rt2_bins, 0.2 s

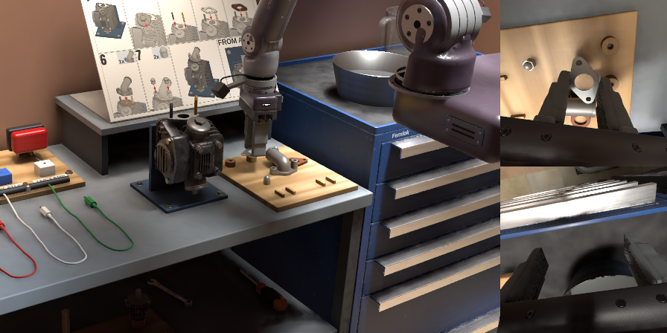R 314 -155 222, 0 0 -100, 0 100 0, 94. L 455 230 63, -1 0 -100, 95 -31 -1, 35. Base. Camera -792 1210 703, 72 -56 -40, -59 -80 6

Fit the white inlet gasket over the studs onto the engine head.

0 128 128 128 128 128 128 0 127 136 167 129 128 127 174 128 128 128
